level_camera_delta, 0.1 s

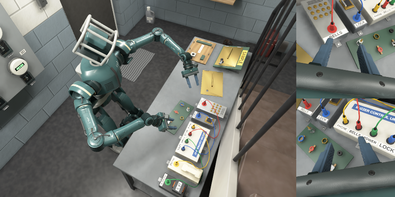R 106 1133 595, 76 63 17, 21 1 -98, 50. L 275 1134 904, 27 64 -72, -94 0 -35, 50. Base. Camera 2099, -4 82 57, 100 5 0

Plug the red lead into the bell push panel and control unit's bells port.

done
